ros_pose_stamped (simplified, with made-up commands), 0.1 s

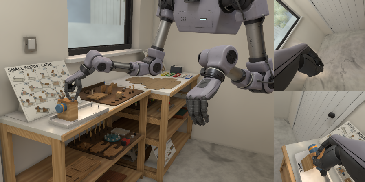R 532 -335 143, 2 -1 -100, 90 -43 2, 4, tips 19 33 124, 22 60 125, 5 44 74, -11 40 66, -27 38 59. L 345 322 213, -3 16 -99, -100 5 4, 0, tips 15 -41 124, 21 -51 125, 5 -50 125, -11 -51 122, -29 -52 109. Base. Camera 926 833 493, -54 -81 -25, -84 54 4
right_pose: {position: {x: 0.5321, y: -0.3349, z: 0.1427}, orientation: {x: 0.846, y: 0.534, z: 0.007, w: 0.010}}
right_gripper: {position: 0.0040}
right_thumb: {thumb_x: 0.0190, thumb_y: 0.0330, thumb_z: 0.1240}
right_index: {index_x: 0.0216, index_y: 0.0604, index_z: 0.1248}
right_middle: {middle_x: 0.0050, middle_y: 0.0436, middle_z: 0.0743}
right_ring: {ring_x: -0.0113, ring_y: 0.0398, ring_z: 0.0663}
right_little: {little_x: -0.0270, little_y: 0.0375, little_z: 0.0594}
left_pose: {position: {x: 0.3448, y: 0.3217, z: 0.2127}, orientation: {x: -0.684, y: 0.725, z: 0.069, w: 0.046}}
left_gripper: {position: 0.0000}
left_thumb: {thumb_x: 0.0147, thumb_y: -0.0412, thumb_z: 0.1237}
left_index: {index_x: 0.0208, index_y: -0.0515, index_z: 0.1254}
left_middle: {middle_x: 0.0050, middle_y: -0.0498, middle_z: 0.1250}
left_ring: {ring_x: -0.0111, ring_y: -0.0508, ring_z: 0.1218}
left_little: {little_x: -0.0291, little_y: -0.0520, little_z: 0.1094}
base: {forward: 0.0000, left: 0.0000, turn_left: 0.000}

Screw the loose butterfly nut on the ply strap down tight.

right_pose: {position: {x: 0.5336, y: -0.3345, z: 0.1637}, orientation: {x: 0.799, y: 0.602, z: 0.012, w: 0.008}}
right_gripper: {position: 0.0000}
right_thumb: {thumb_x: 0.0233, thumb_y: 0.0359, thumb_z: 0.1230}
right_index: {index_x: 0.0216, index_y: 0.0584, index_z: 0.1238}
right_middle: {middle_x: 0.0050, middle_y: 0.0438, middle_z: 0.0738}
right_ring: {ring_x: -0.0115, ring_y: 0.0398, ring_z: 0.0658}
right_little: {little_x: -0.0272, little_y: 0.0377, little_z: 0.0592}
left_pose: {position: {x: 0.3453, y: 0.3217, z: 0.2129}, orientation: {x: -0.684, y: 0.725, z: 0.069, w: 0.046}}
left_thumb: {thumb_x: 0.0152, thumb_y: -0.0445, thumb_z: 0.1222}
left_index: {index_x: 0.0208, index_y: -0.0487, index_z: 0.1245}
left_middle: {middle_x: 0.0050, middle_y: -0.0490, middle_z: 0.1246}
left_ring: {ring_x: -0.0114, ring_y: -0.0507, ring_z: 0.1218}
left_little: {little_x: -0.0291, little_y: -0.0519, little_z: 0.1094}
base: {forward: 0.0000, left: -0.0001, turn_left: 0.000}
